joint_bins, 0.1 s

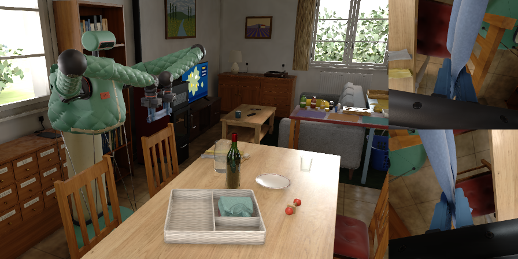R joints 118 38 -112 133 103 -73 -4, 529 -70 322, 0 0 -100, 100 5 0, 8. L joints 116 42 -110 135 102 -75 1, 521 89 322, 0 0 -100, -100 -5 0, 8. Torso joints 699. Base. Camera 1604 -1505 811, -47 83 -30, 87 49 0

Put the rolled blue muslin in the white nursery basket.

128 129 128 128 128 128 127 1 128 127 128 127 128 128 128 3 128 129 124 128
